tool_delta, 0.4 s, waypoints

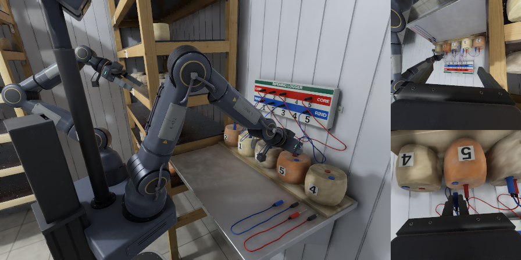R 367 358 670, 74 57 35, -43 0 90, 12. L -268 112 860, 82 58 -5, 6 0 100, 110. Base. Camera 1404, -2 36 93, 100 5 0

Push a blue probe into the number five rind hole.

R509501507500501501489 L500500500 B500500500
